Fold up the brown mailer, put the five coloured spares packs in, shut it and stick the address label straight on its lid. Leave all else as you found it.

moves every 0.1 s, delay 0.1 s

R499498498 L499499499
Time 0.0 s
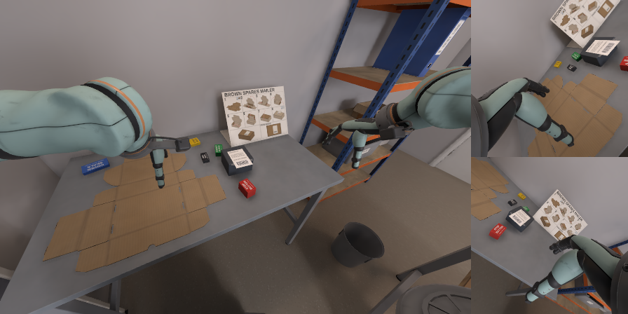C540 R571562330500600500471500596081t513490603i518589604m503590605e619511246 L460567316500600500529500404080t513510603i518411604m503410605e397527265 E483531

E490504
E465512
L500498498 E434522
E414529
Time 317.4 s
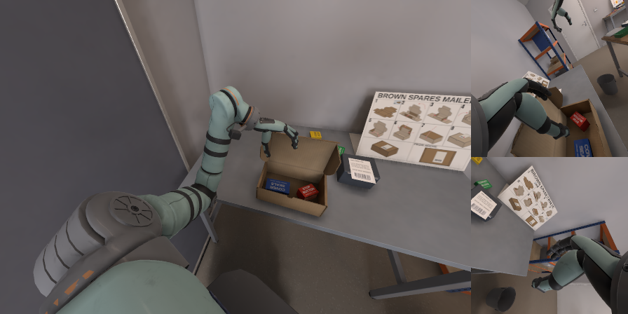C545 R614551282531593478574491566051t513508605i517571605m503571605e612509207 L528576336536591480407536495065t512500605i518422605m504422605e466607318 E539540

L482450510507508472500e516491505
L479463504511501474500e516501495
L485480501508498484500
L494493499503499494500
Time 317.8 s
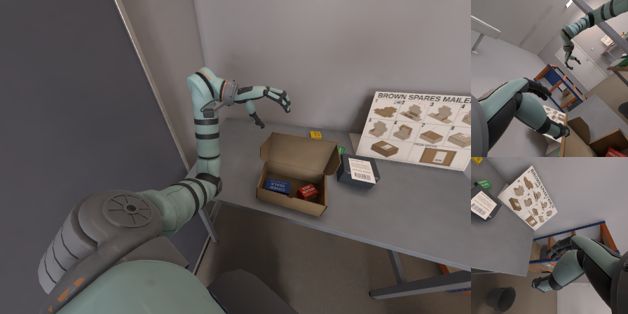C545 R614551282531593478574491566051t513508605i517571605m503571605e612509206 L521554342566573482428569512065t512500605i518422605m504422605e472602321 E539540

hold
hold
hold
hold
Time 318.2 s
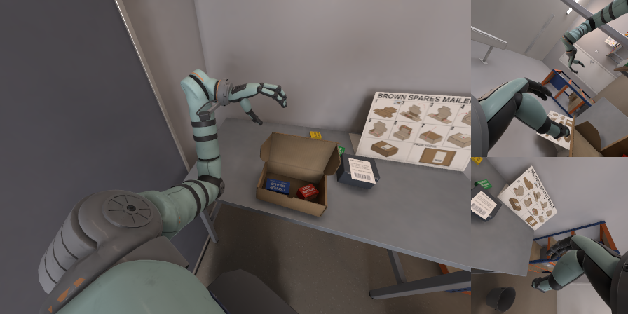C545 R614551282531593478574491566051t513508605i517571605m503571605e612509207 L520553342570570484432572514065t512500605i518422605m504422605e473603321 E539540

L499498499 B500499502
B502496508
B504492517
B506488527
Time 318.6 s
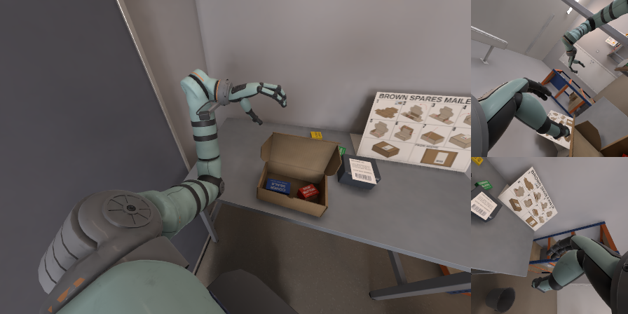C545 R614551282531593478574491566051t513508605i517571605m503571605e613509207 L520553342570569484432572513065t512500605i518422605m504422605e473603321 E539540

B508485536
B510481543
B512477551
B514475558
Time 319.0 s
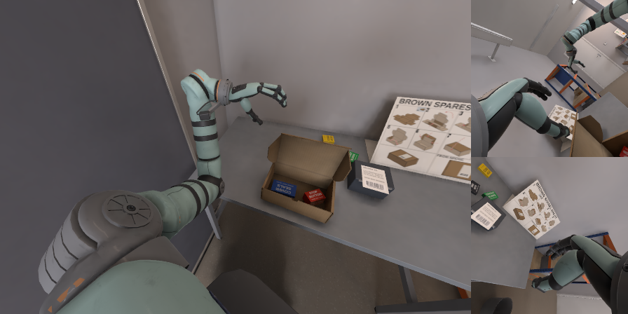C545 R614551282531593478574491566051t513508605i517571605m503571605e613509207 L520553342570570484432572513065t512500605i518422605m504422605e473602321 E539540

B516473564
B517470569
B518468573
B519467577
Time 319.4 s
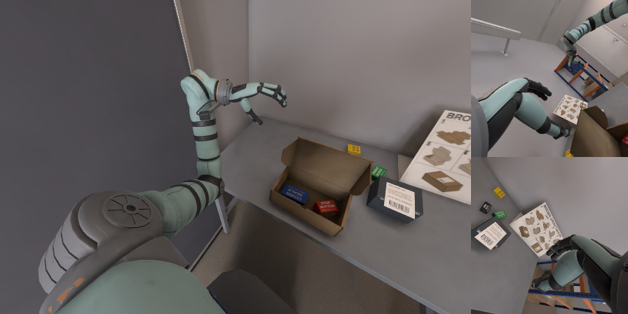C545 R614551282531593478574491566051t513508605i517571605m503571605e613509207 L520553342570570484432572513065t512500605i518422605m504422605e473603321 E539540

B520466579
B520466580
B520466580
B520466579
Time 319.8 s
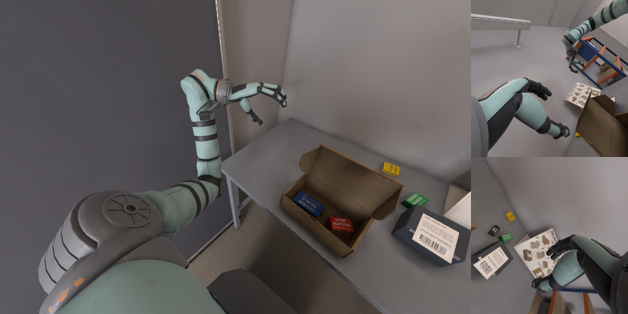C544 R614551282531593478574491566051t513508605i517571605m503571605e612509207 L520553342570570484432572514065t512500605i518422605m504422605e473603321 E539540

B519467576
B518469572
B517470569
B515472564
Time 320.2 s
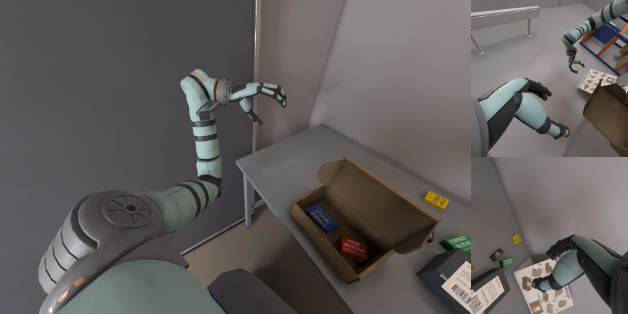C545 R614551282531593478574491566051t513508605i517571605m503571605e612509207 L520553342570570484432572513065t512500605i518422605m504422605e472603321 E539540

B513475557
B512478550
B510482543
B508485535
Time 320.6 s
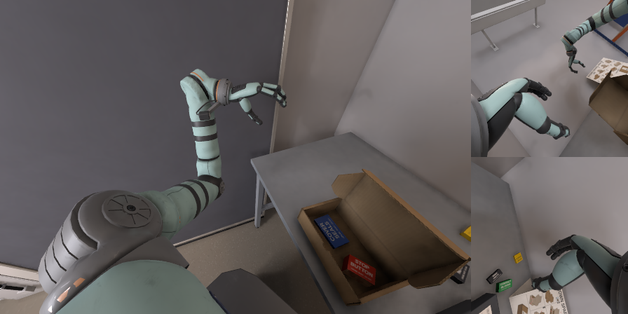C545 R614551282531593478574491566051t513508605i517571605m503571605e612509207 L520553342570570484432572514065t512500605i518422605m504422605e472603321 E539540

B506489526
B504493516
B502496507
hold
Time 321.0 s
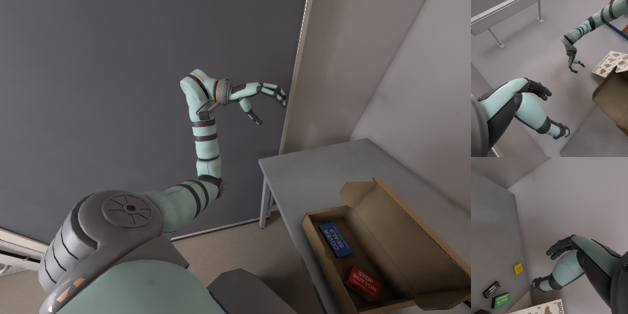C545 R614551282531593478574491566051t513508605i517571605m503571605e612509206 L519553342570570484432572513065t512500605i518422605m504422605e472603321 E539540

hold
hold
hold
hold
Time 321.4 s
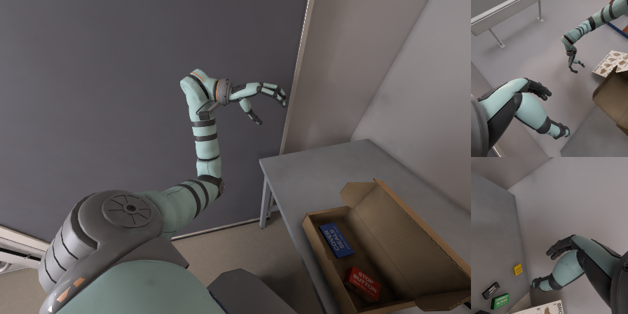C545 R614551282531593478574491566051t513508605i517571605m503571605e612509207 L520553342570570484432572513065t512500605i518422605m504422605e473603321 E539540

hold
hold
hold
E495500
E478501
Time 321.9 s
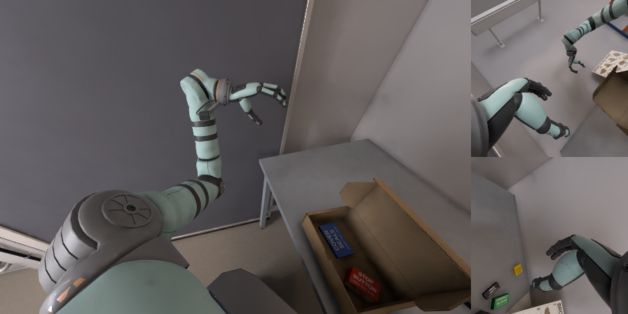C545 R614551282531593478574491566051t513508605i517571605m503571605e612509207 L520553342570570484432572513065t512500605i518422605m504422605e473603321 E538540

E449502
E416504
E386505
E365506
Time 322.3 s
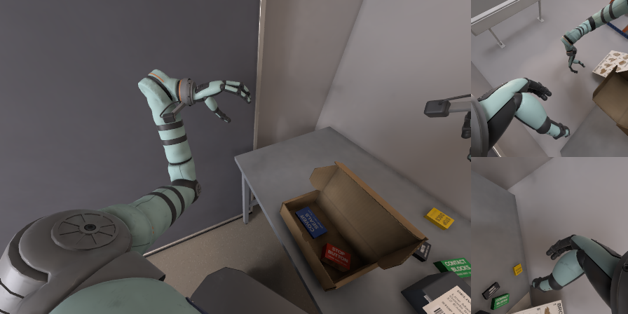C546 R598550308535593486556491582051t513508605i517571605m503571605e614508234 L492552343572570502430572497065t512500605i518422605m504422605e451602311 E525540

E355507
E356507
E369506
E393505
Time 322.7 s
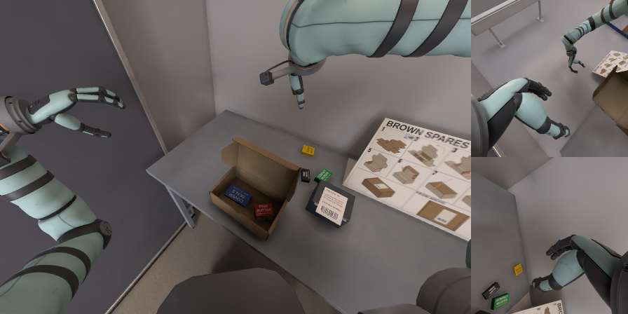C548 R533550350536593509498491600051t513508605i517571605m503571605e589507299 L426552317557570543445572457065t512500605i518422605m504422605e412601267 E489542

E425504
hold
hold
hold
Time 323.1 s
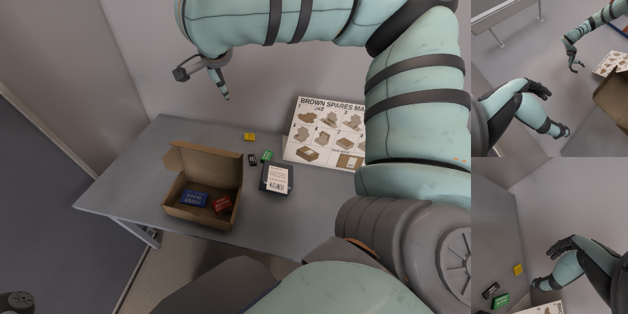C548 R493550354532593520467491594051t513508605i517571605m503571605e562507324 L402551289541570559462572442065t512500605i518422605m504422605e404601238 E470543

hold
hold
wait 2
R505512520501501497500t500495500i500505500m500505501
R510526541501503494500t500489500i500510500m500510501
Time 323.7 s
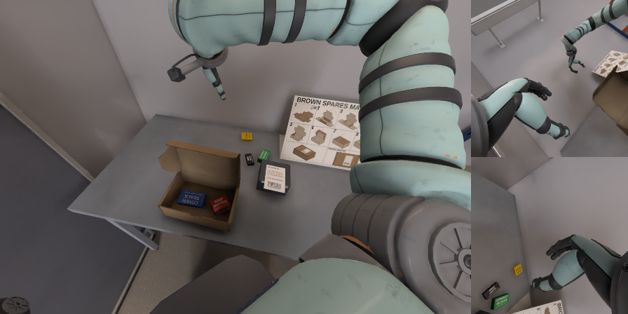C548 R492550355532592521466491594051t513508605i517571606m503571605e561507325 L401551288540570559462572441065t512500605i518422605m504422605e404601237 E470543

R517534548499504495500t500488500i500512500m500512500
R523539547497505498500
R524543544493505499500
R522544543489506500500m500501500
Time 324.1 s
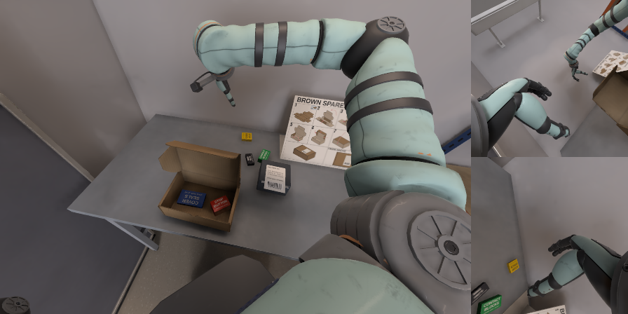C548 R500566375539591514472497596075t513496605i518584606m503583605e562518329 L401551288540570559462572441065t512500605i518422605m504422605e404601236 E470543

R517547541486508502500
R513551539486509505500
R513554535494508508500
R515555531503507510500
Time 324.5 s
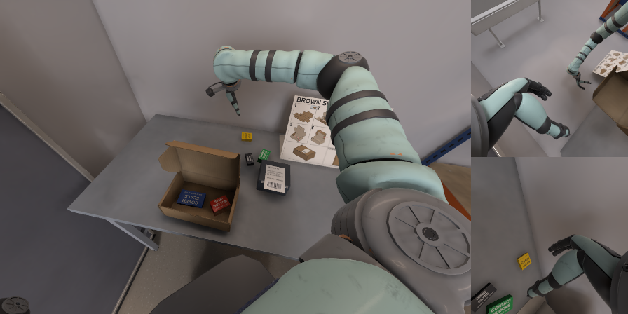C548 R506589393535593490484516597076t513495605i518584606m503584605e558531335 L401551288540570559462572441065t512500605i518422605m504422605e404601236 E470543

R519555527509506512500
R522554524512507514500
R524551521510508514500e512528499
R525548518506508514500
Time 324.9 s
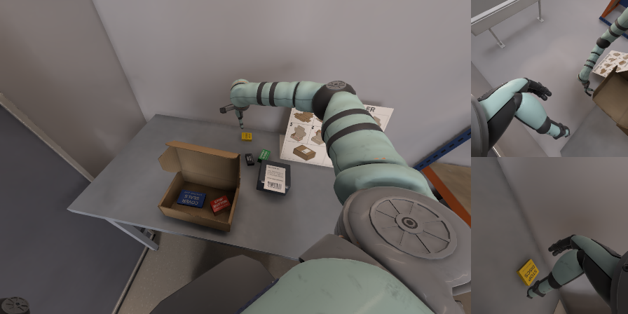C548 R513613405517598498493503600076t513495605i517584606m503584605e562546336 L401551288540570559462572441065t512500605i518422605m504422605e404601236 E470543

R523541515502508513500
R521533511500508511500
R513518506501505507500
hold
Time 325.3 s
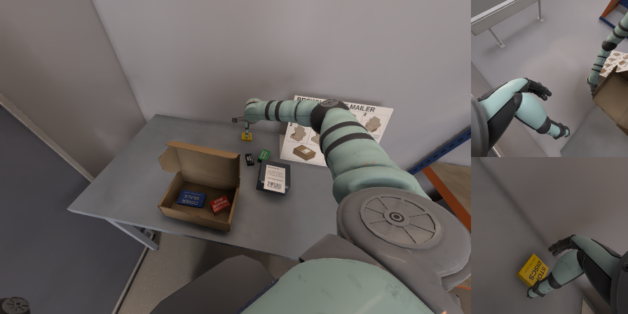C548 R522630411500600499505501600076t513495605i517584606m503584605e565556335 L401551288540570559462572441065t512500605i518422605m504422605e404601236 E470543

hold
hold
hold
hold
R500506499
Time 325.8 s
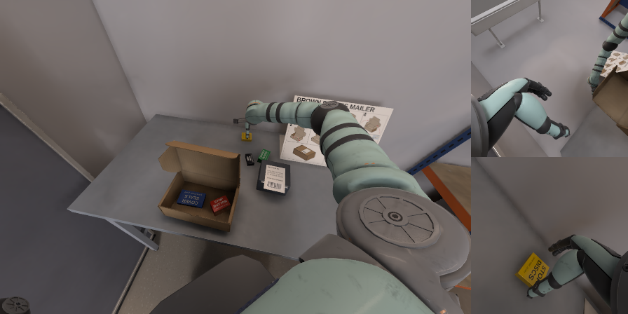C548 R522631412499600500505500600076t513495605i517584606m503584605e565557335 L401551288540570559462572441065t512500605i518422605m504422605e404601236 E470543

R500513499
R500510499
hold
hold
